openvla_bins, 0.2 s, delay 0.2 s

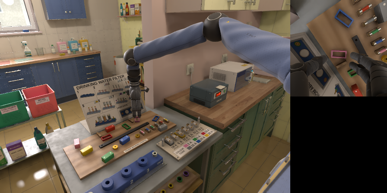R -54 96 1096, 4 91 41, 9 41 -91, 62, tips 0 -43 177, 15 42 178, -15 42 178. Base. Camera 596, -4 -91 -41

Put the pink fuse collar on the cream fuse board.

128 138 133 128 128 128 104 128 128 128 128 128 128 128 128 128 128 128 128
